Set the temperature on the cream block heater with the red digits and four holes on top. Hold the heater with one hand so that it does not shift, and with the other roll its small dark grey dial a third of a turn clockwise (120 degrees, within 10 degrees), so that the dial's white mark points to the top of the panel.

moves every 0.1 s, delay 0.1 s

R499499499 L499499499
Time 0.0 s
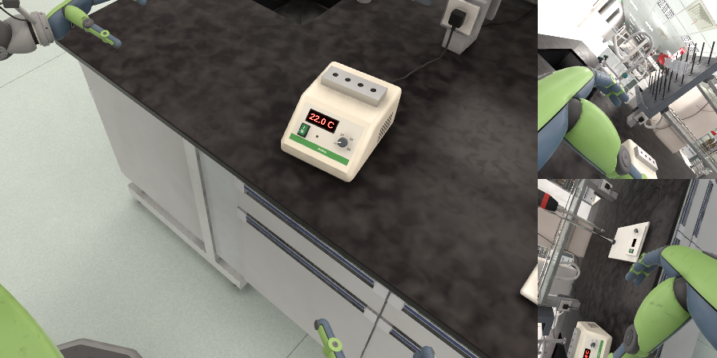C552 R524642302506518598591540487118t515472641i523610644m506610644e425562251 L424640462598510482481509402118t515527641i523390644m506390644e317571404

Lt508495502i500496499m500499500
Lt539471504i501482494m500490500
Lt568432490i502470487m499465495
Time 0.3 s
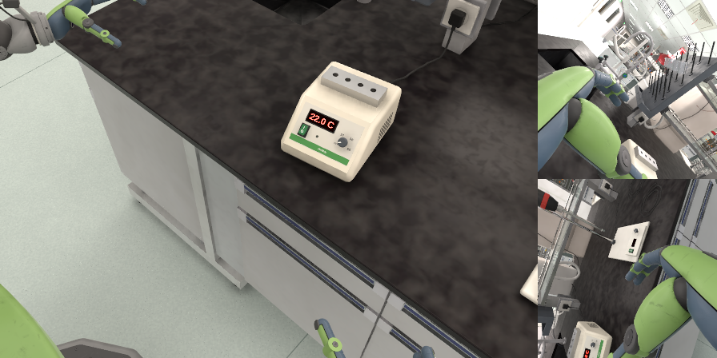C552 R524642302506518598591540487118t515472641i523610644m506610644e425562251 L424640462598510482481509402118t517527641i523389644m506390644e317571404

Lt564398465i503457473m498457490
Lt518386445m498453478
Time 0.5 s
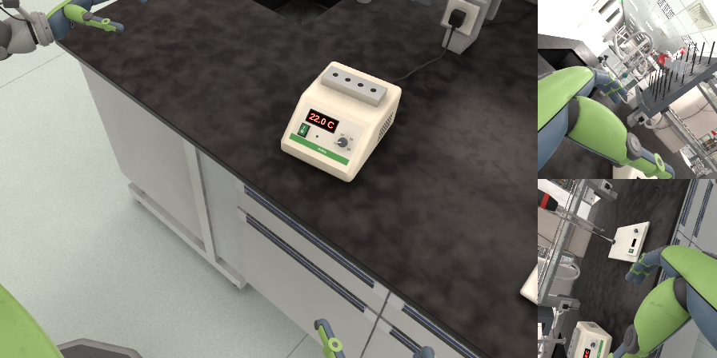C552 R524642302506518598591540487118t515472641i523610644m506610644e425562251 L424640462598510482481509402111t556500644i524372638m506376644e317571404

Lt480415453m499472482
Li501493493m500485487
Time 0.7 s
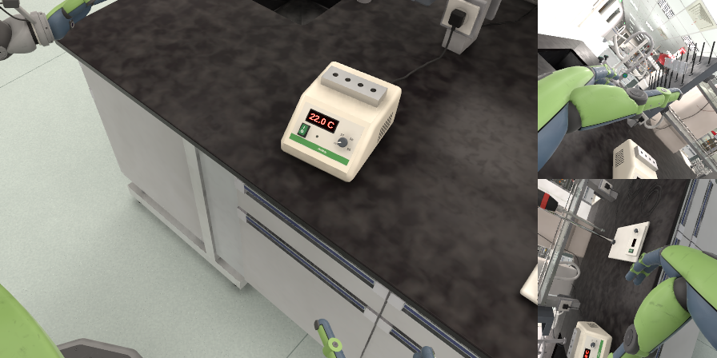C552 R524642302506518598591540487118t515472641i523610644m506610644e425562251 L424640462598510482481509402066t595424610i526345620m504343633e317571404

Lm500494494
Lt492495498
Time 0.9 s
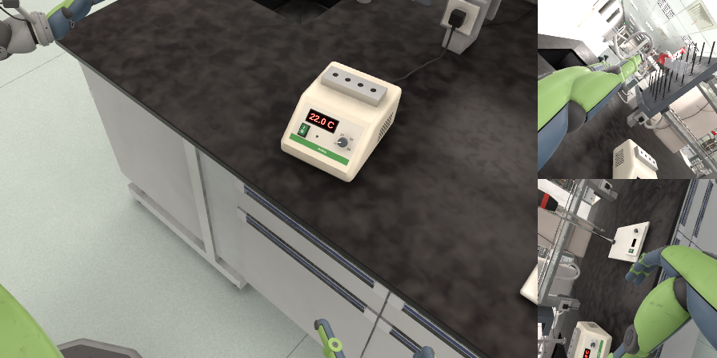C552 R524642302506518598591540487118t515472641i523610644m506610644e425562251 L424640462598510482481509402033t571383587i527340615m504329622e317571404

Ri499500500m500498500 Li500499499
Ri497500500m499475497
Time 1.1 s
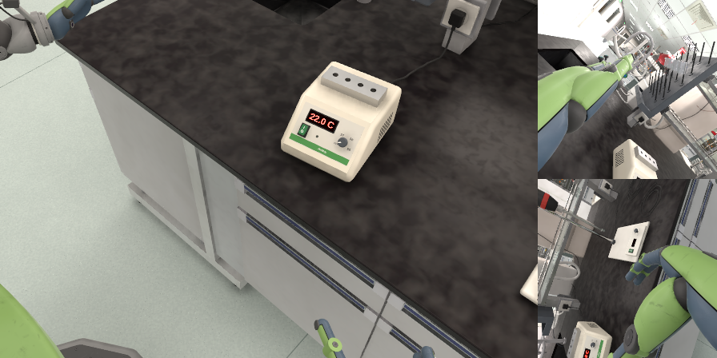C552 R524642302506518598591540487118t515472641i523610644m506610644e425562251 L424640462598510482481509402032t565379585i527338613m504326619e317571404

Ri495500500m498441479
Ri493500500m500431451
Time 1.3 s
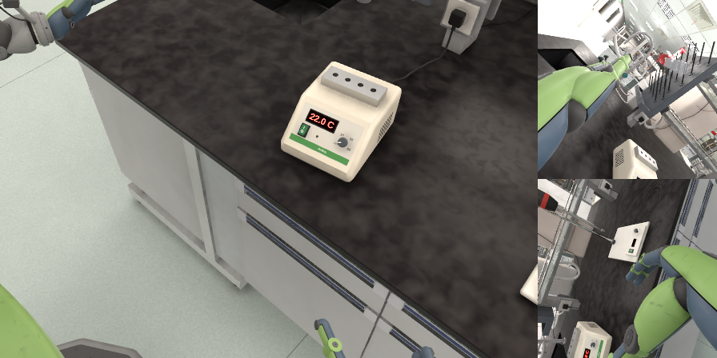C552 R524642302506518598591540487118t515472641i522610644m506604643e425562251 L424640462598510482481509402031t563378585i527338612m504326619e317571404

Rm502453449
Rm502481461
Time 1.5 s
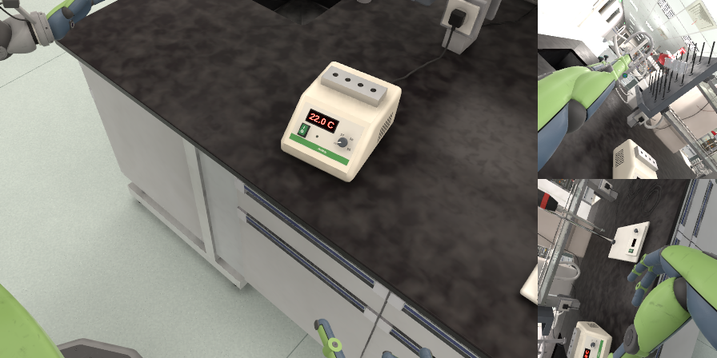C552 R524642302506518598591540487094t515472641i518610644m504552622e425562251 L424640462598510482481509402031t563378585i527337612m504326619e317571404

hold
Rm500499492
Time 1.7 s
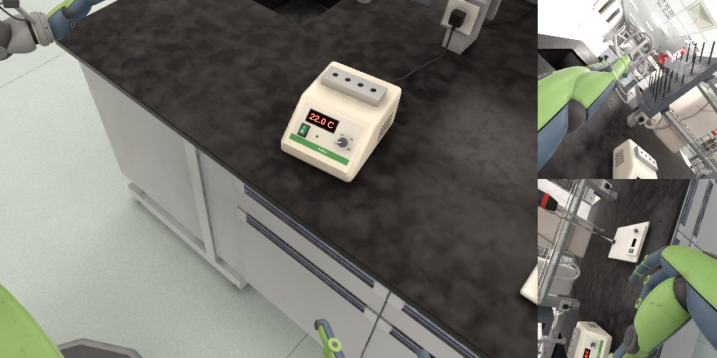C552 R524642302506518598591540487085t515472641i515610644m506535589e425562251 L424640462598510482481509402031t563378585i527337612m504326619e317571404

Rt500501500i500499500
R500499505499498499500t500506502i500494500 L501501500502501501500
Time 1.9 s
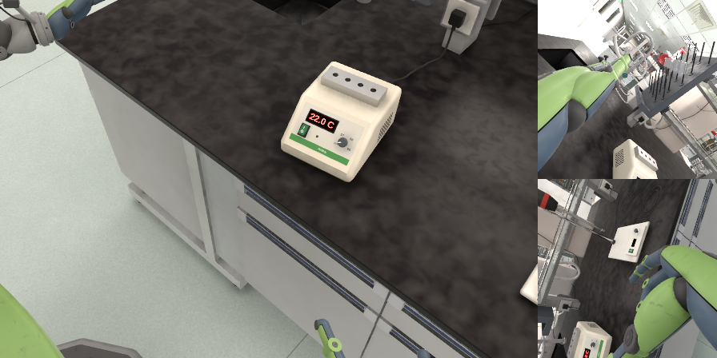C552 R524642302506518598591540487085t515472641i515610644m506533583e425562251 L424640462598510482481509402031t563378585i527337612m504326619e317571404

R502498515497496497500t500511502i500488500 L504503500504502503500
R504498527494492494500t500511504i500488500 L509507500507503505500
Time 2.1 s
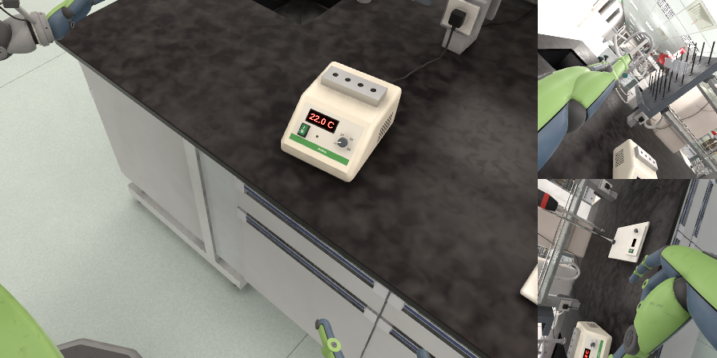C552 R524642302506518598591540487082t515474641i515608644m506534581e425562251 L424640462598511482481509402031t563378585i527337612m504326619e317571404

R506498537492489492500t500512501i500488500 L513510500510505507500
R507498545490487491500t500510500i500488500 L517513500512506508500
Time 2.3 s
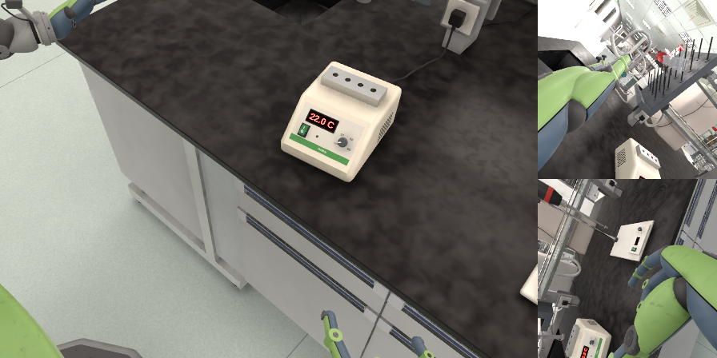C552 R525642307503521598592537490069t515482644i515599644m506534581e427562251 L426641462597514481479512403031t563378585i527337612m504326619e318572405

R506498551488486490500t500506498i500488500 L520513500513506509500
R505500555487486490500t500504499i500488500 L523515499514506510500
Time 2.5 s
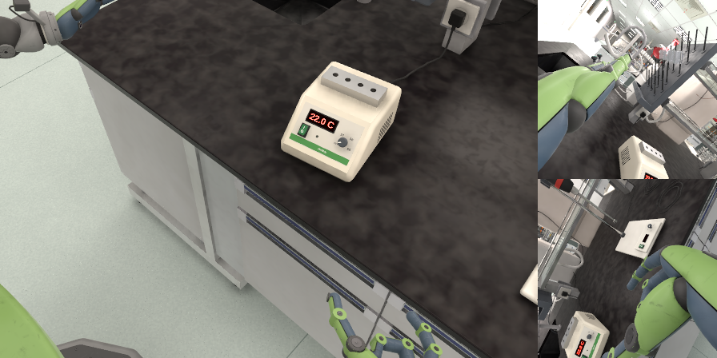C552 R526642314496527596595531495058t515490645i515592644m506534581e430563251 L428644462596520478475518405031t563378585i527337612m504326619e320573406

R504501556486486489500t500505501i500488500 L525515499514507510500
R503503557486487489500t500507499i500488500 L526516499515507510500
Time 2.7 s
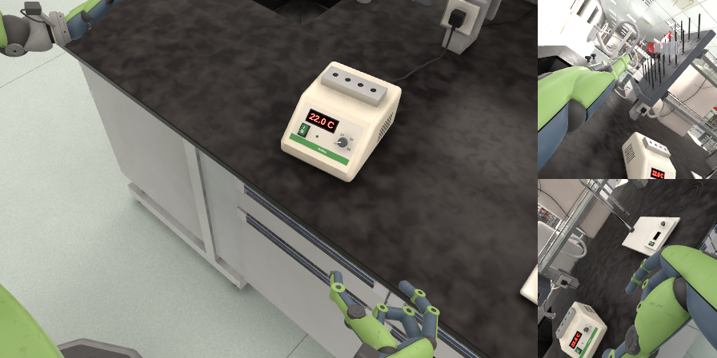C552 R527643324490535593597525501054t515490645i515584644m506534581e433563252 L433647462593527477470524408031t563378585i527337612m504326619e323574408

R501504557485488488500t500508499i500488500 L527516499514507510500
R499505557485489488500t500506500i500495500 L529515498515506510500
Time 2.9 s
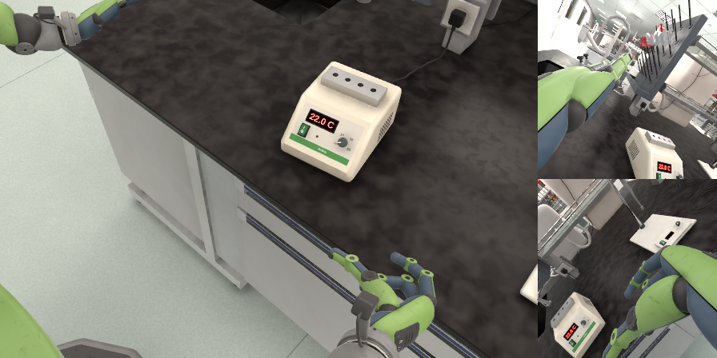C552 R528644334484544588598519508046t515494645i515577644m506534581e437564253 L437651462590535475464530412031t563378585i527337612m504326619e326575411

R498507558485490487500t500509501i500495500 L530516498514506511500
R497509558485490487500t500512502i500497500 L532516497515506511500
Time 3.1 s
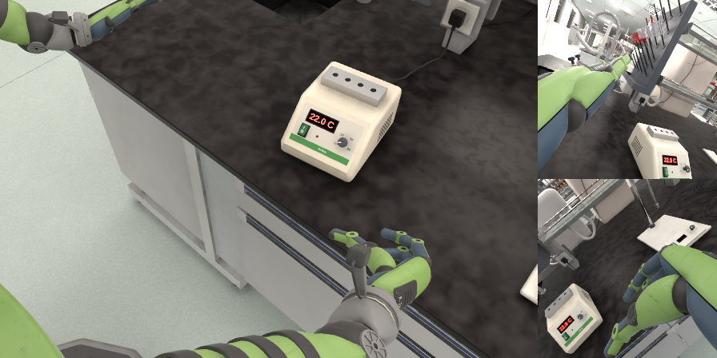C552 R528646344481554582598513514039t515498645i515570644m506534581e441565255 L442654461587543475458535416031t563378585i527337612m504326619e330577412

R496511558485491486500t499512501 L532517497514507511500
R495512557486492484500t499501500 L533517497514507510500
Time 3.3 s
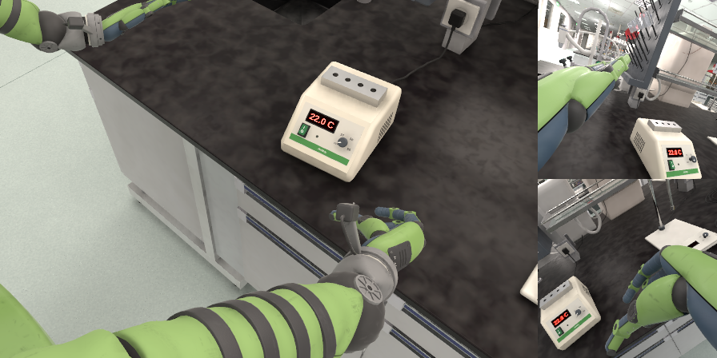C552 R527648354481562576598507519033t516504646i515569644m506534581e446566257 L448658461583551476453540421031t563378585i527337612m504326619e334578413

R494514557487493483500t499502500i500495499m500499497 L534517497514506510500
R493516555488493482500t499503500i500499500m500499500 L535518497515506510500
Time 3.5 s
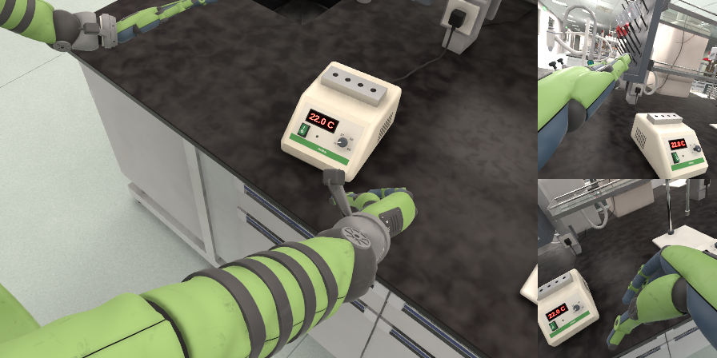C552 R527651364483571569597500524028t516509646i515568644m506535581e451568261 L453661461578558477446543427031t563378585i527337612m504326619e338579415

R493517554489493481500 L535518496515506510500
R493518551491493481500t499505500 L535519497515506510500
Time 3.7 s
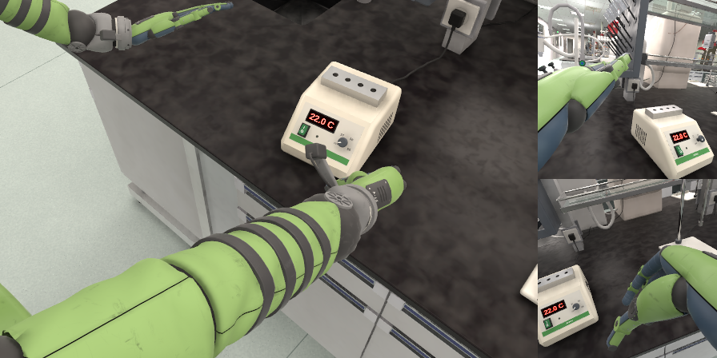C552 R526654373488577562596492529027t516508646i515565643m506534580e456569265 L460665460573565480441546433031t563378585i527338612m504326619e344581415

R493519550493493480500t499501500 L535519496514506510500
R493521547494493480500t499503500i500497499m501499499 L535519496514506510500e536512497
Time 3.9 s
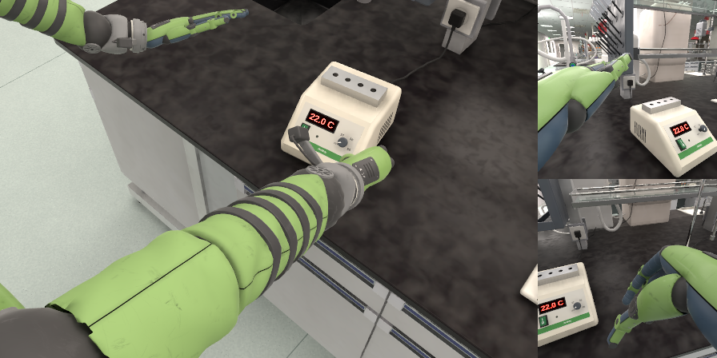C552 R526658382494582556593483534025t516511646i515566644m506535581e461572270 L466669460568571483435548440031t563378585i527338612m504326619e349583416

R494522546495492479500t499503500i500501500m501499500 L534519495514506511500
R494523543496492479500i500498499 L534520495515506511500
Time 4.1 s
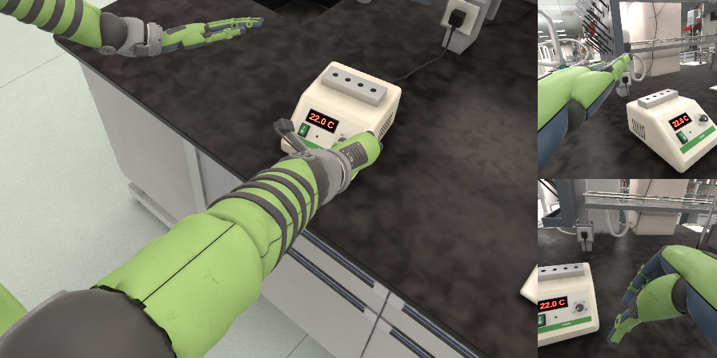C552 R525662391502585553588474539025t516511646i515566644m506535581e467576275 L472673459563577487430548447031t563378585i527338612m504326619e355585416

R495524540498491479500t499504501i500498500m500499497 L533520495515506510500
R495524538499491479500m500499496 L532521495515506510500
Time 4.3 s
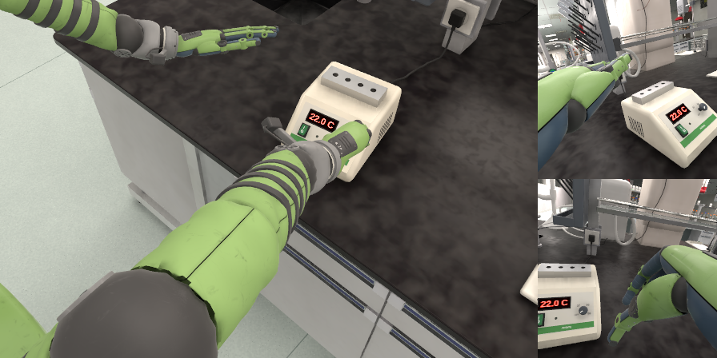C552 R525667399510586550582464544023t516512646i515566643m507535580e473580280 L478677459557582491425548454031t563378585i527337612m504326619e361587415

R496525536499490479500t499502500i500503501m500498501 L530521495515506510500
R497525534500491480500m500499501 L528520495514506510500
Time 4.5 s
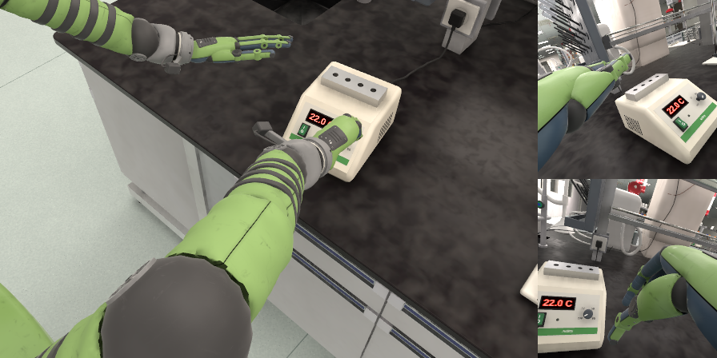C552 R525671406518585550575455549020t516514647i515563643m506535579e478585285 L483681458552585497420547461031t563378585i527338612m504326619e367590414

R499524530500491482500m500499501 L523519496513505509500
R500522525501492485500i500501500m500499501 L519516495512504508500
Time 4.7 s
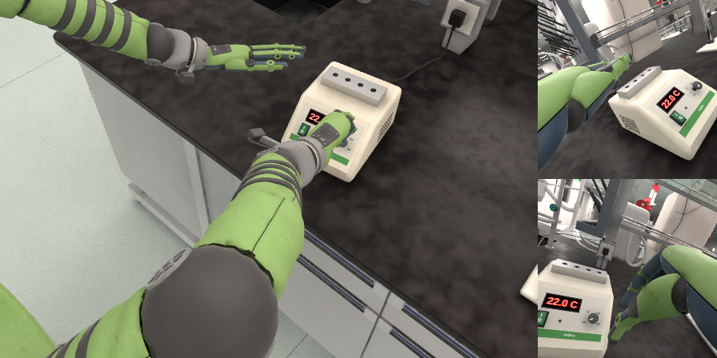C552 R525675412526582550565446554022t516513647i515566644m506535580e483590290 L488685458546589503416545469031t563378585i527338612m504326619e373593412

R500518520501492487500 L515513496510504506500
R500515516501494489500 L511510496508503505500
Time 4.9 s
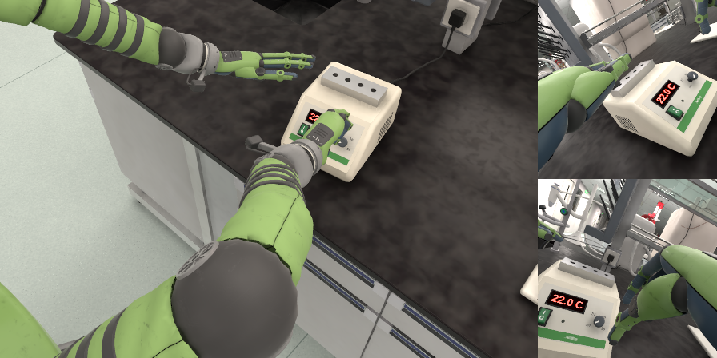C552 R526679417532579552557440557023t516513647i515567644m506535580e487596295 L492689457541591508413542474031t563378585i527338612m504326619e378595411

R500511512501495492500 L508508498506502504500
R500507508501497495500 L504505498505502503500
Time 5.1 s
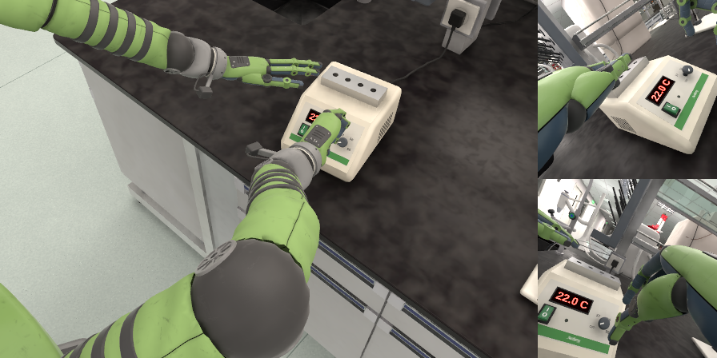C552 R526682420535577554550436559023t516513647i515567644m506535580e489600297 L494691457539591512411540479031t563378585i527338612m504326619e380597409

L502502499
R499501501500499499500
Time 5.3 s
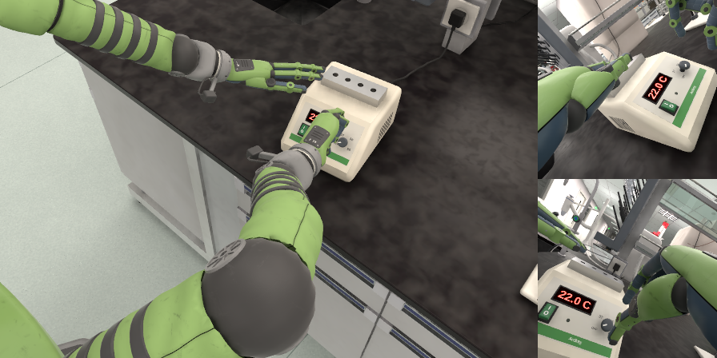C552 R526684422536575555546434560023t516513647i515567644m506535580e491602299 L496692457537592515410539481031t563378585i527338612m504326619e382597408

hold
hold
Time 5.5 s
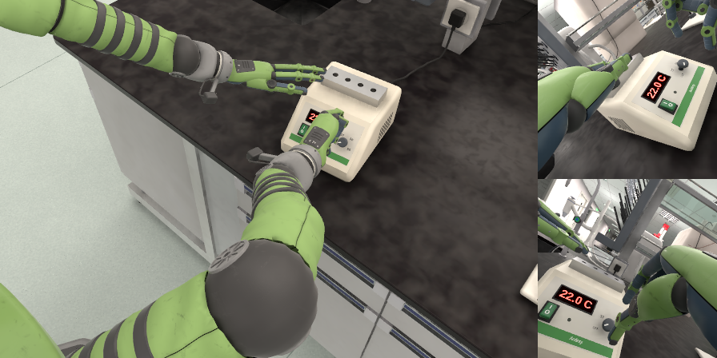C552 R526684423537575555545434560023t516513647i515567644m506535580e491603299 L496693457536592515410539482031t563378585i527338612m504326619e383598408

hold
R499498499
L498499499
L498498499
hold
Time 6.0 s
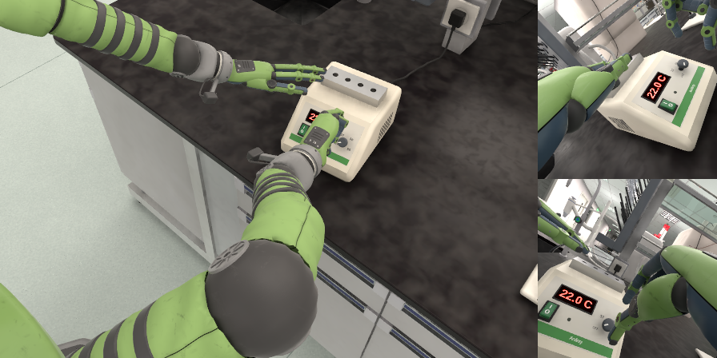C552 R526684423537575555545434560023t516513647i515567644m506535580e491603299 L496693457536592515410539482031t563378585i527338612m504326619e383598408

L498498499
hold
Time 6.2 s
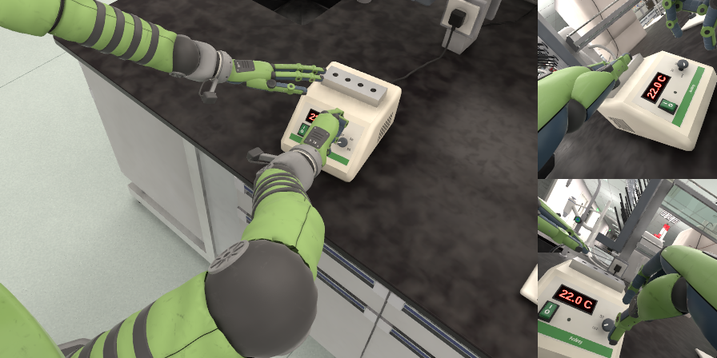C552 R526684422536575555545434560023t516513647i515567644m506535580e491603299 L496692457536592515410539482031t563378585i527338612m504326619e383597408

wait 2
R503505504 L501507500
R507511509 L503516500
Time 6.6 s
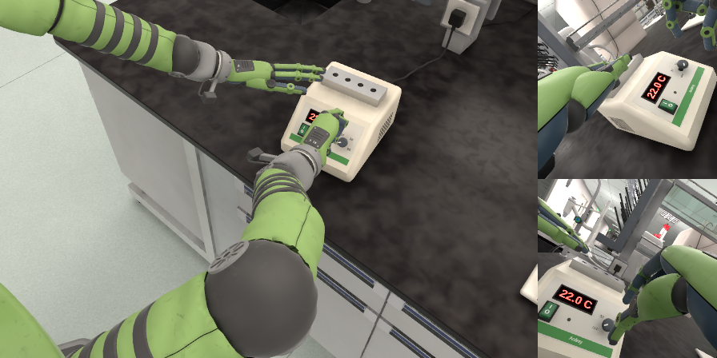C552 R526684422536575555545434560023t516513647i515567644m506535580e491603299 L495692457536592515410539482031t563378585i527338612m504326619e382597408

R511519514 L504525500
R512521516 L503527501
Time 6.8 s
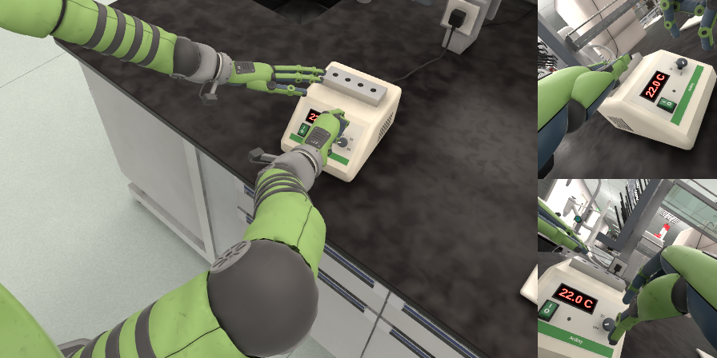C552 R528686424537575555545434560023t516513647i515567644m506535580e492605300 L496695457536592515410539482031t563378585i527338612m504326619e384599408

R510519514e510525514 L500526500e517516497
R508515512 L499522500
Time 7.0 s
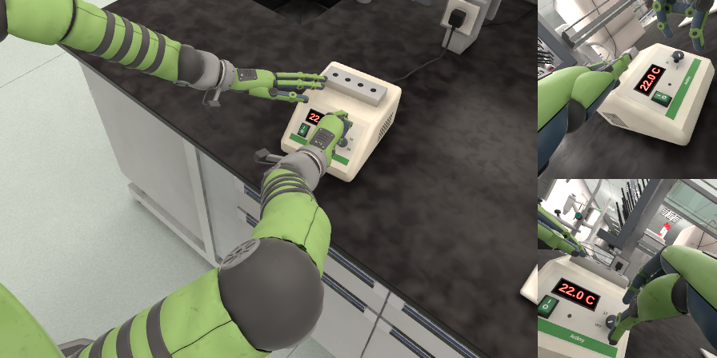C552 R530690427536575555545434560023t516513647i515567644m506535580e493608303 L497700457536592515410539482031t563378585i527338612m504326619e387602408

R505511508 L499515499
R503507506 L499510499
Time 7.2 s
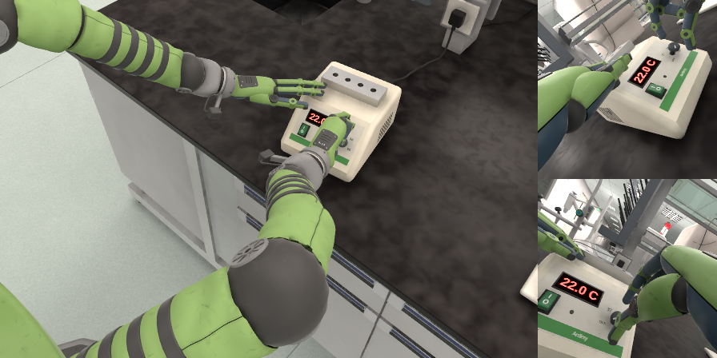C552 R532693429536575555545434560023t516513647i515567644m506535580e495612305 L497704457536592515410539482031t563378585i527338612m504326619e389604407

R501503503 Lm500499498
Li500501500
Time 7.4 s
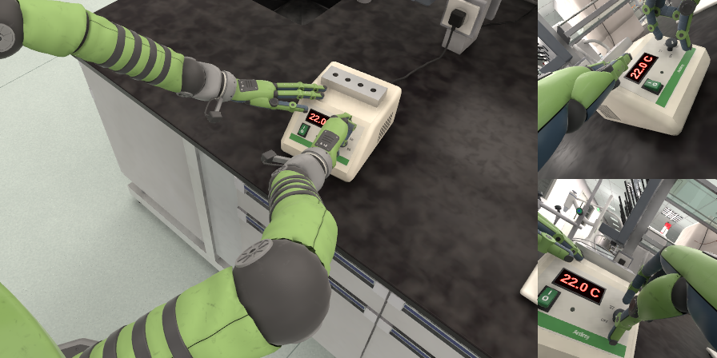C552 R533695430536575555545434560023t516513647i515567644m506535580e496614306 L497706457537592515410539482032t563378585i527337611m504325618e390605407

Li500501501m500501500
Li500502502m500502502
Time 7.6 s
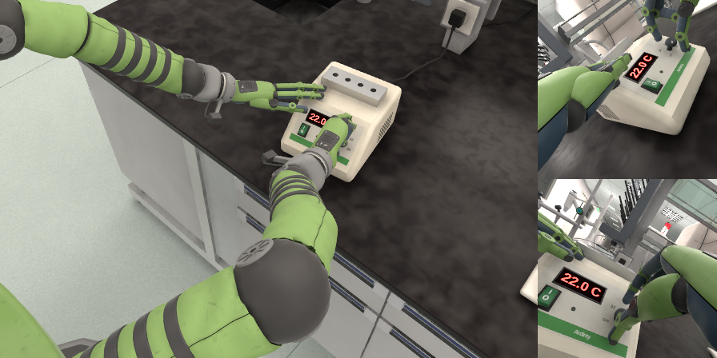C552 R533695431536575555545434560023t516513647i515567644m506535580e496615306 L497706457537591515410540482033t563378585i527336610m504324617e391605407

Lm500503503
Li501503503m500502503
L498501500i501503503m500503503
R499498500 L498501500499500501500i501503504m500503504
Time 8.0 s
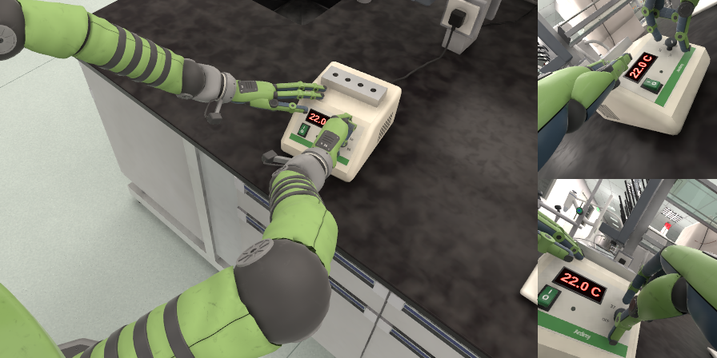C552 R533695431536575555545434560023t516513647i515567644m506535580e496615306 L497706457537591515410540482032t563378585i527337610m504325617e391605407

R498497500
Lm500503504
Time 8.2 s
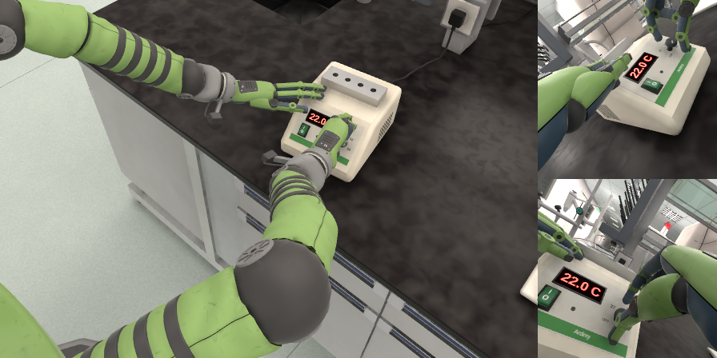C552 R533695431536575555545434560023t516513647i515567644m506535580e496615306 L497706457538591515410540482032t563378585i527337611m504325617e391605407

Li500503504
L498502499i500503504m500503504
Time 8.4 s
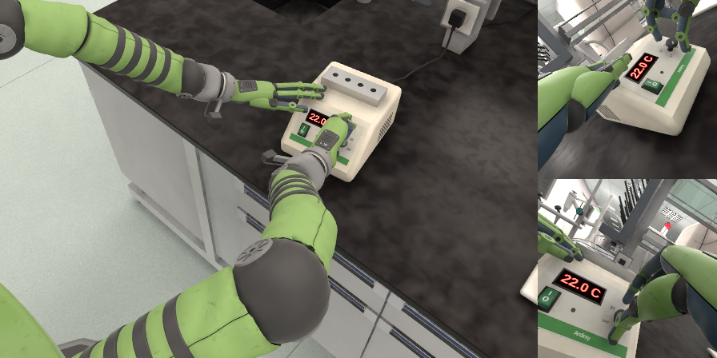C552 R533695431537575555545434560023t516513647i515567644m506535580e496614306 L497706457538591515410540482032t563378585i527337612m504326618e390605407

Li500503503
Li500502502
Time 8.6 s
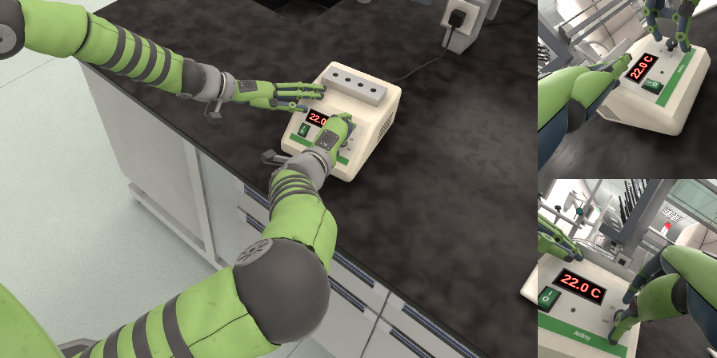C552 R533695431537575555545434560023t516513647i515567644m506535580e496614306 L497706457538591515410540482032t563378585i527337612m504326618e390605407

L498503499m500503503
L498505499i500503503m500502502
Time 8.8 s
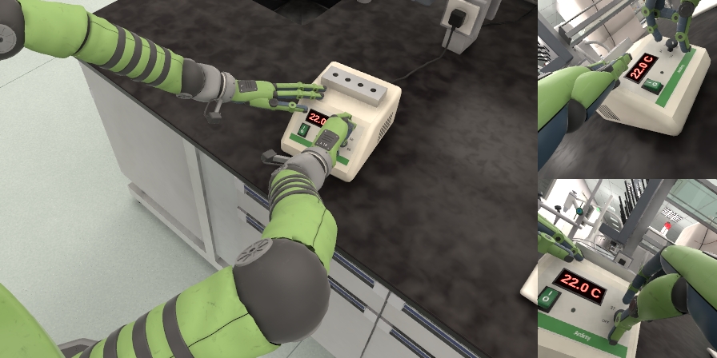C552 R533695431536575555545434560023t516513647i515567644m506535580e495614306 L497706457538591515410540482032t563378585i527337612m504325618e391605407

L498505499
Li500504504m500504504
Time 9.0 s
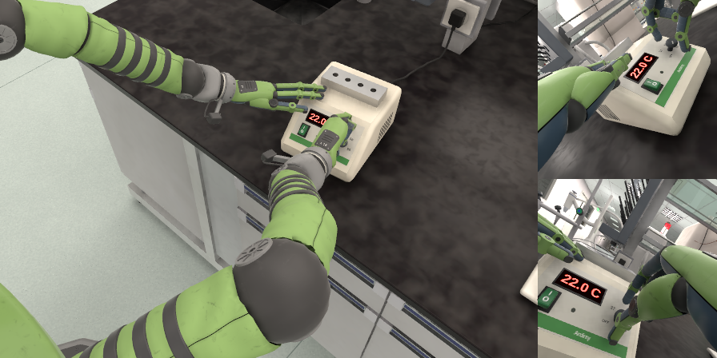C552 R533695431536575555545434560023t516513647i515567644m506535580e496614306 L497707457538591515410541482032t563378585i527337611m504325618e391605407

hold
hold
Rt499505500i500495500 L498505499i500504505m499504505
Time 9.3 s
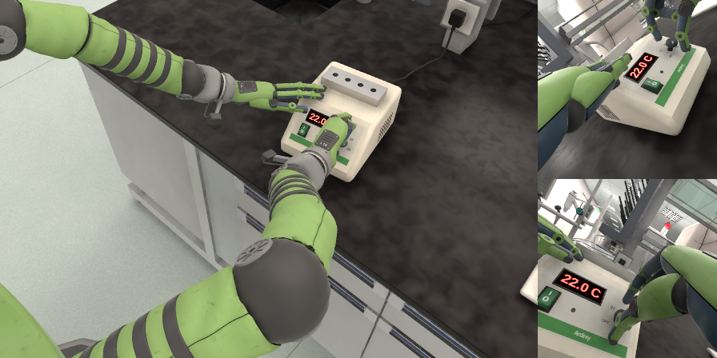C552 R533695431536575555545434560023t516513647i515567644m506535580e496614306 L497707457539591515411541482032t563378585i527337611m504325618e391606407

L498506499
Ri500495500 L497507499i499505505
